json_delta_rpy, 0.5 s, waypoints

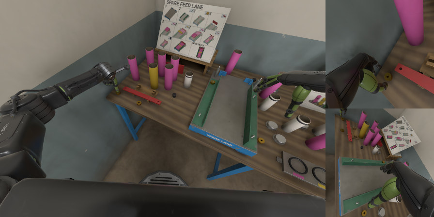R 364 -350 296, 0 0 -100, 91 42 0, 96, tips 15 -12 123, 21 106 124, 4 106 125, -13 107 122, -28 104 102. L 626 330 64, 0 0 -100, -81 -58 0, 30, tips 15 -16 124, 15 -78 126, 6 -43 75, -10 -40 66, -21 -39 60. Base. Head 3 55. Camera 95 3 610, 57 3 -82, 5 -100 0

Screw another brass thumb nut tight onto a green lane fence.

{"right": {"position": {"x": 0.1, "y": 0.1, "z": -0.1}, "rotation": {"roll": 0.0, "pitch": 0.1, "yaw": 0.0}, "thumb": {"thumb_x": -0.1, "thumb_y": 0.1, "thumb_z": 0.0}, "index": {"index_x": 0.0, "index_y": -0.1, "index_z": 0.0}, "middle": {"middle_x": 0.0, "middle_y": -0.1, "middle_z": 0.0}, "ring": {"ring_x": 0.0, "ring_y": -0.1, "ring_z": 0.0}, "little": {"little_x": 0.0, "little_y": -0.1, "little_z": 0.0}}, "left": {"position": {"x": -0.7, "y": -0.5, "z": -45.4}, "rotation": {"roll": 0.0, "pitch": 0.0, "yaw": -0.1}, "grip": 0.17, "thumb": {"thumb_x": 0.2, "thumb_y": -10.6, "thumb_z": 0.1}, "index": {"index_x": 0.2, "index_y": 11.6, "index_z": 0.1}, "middle": {"middle_x": 0.0, "middle_y": 0.0, "middle_z": 0.1}, "ring": {"ring_x": -0.1, "ring_y": -0.4, "ring_z": -0.3}, "little": {"little_x": 0.3, "little_y": 0.0, "little_z": 0.1}}, "base": {"forward": 0.0, "left": -0.2, "turn_left": 0.0}}
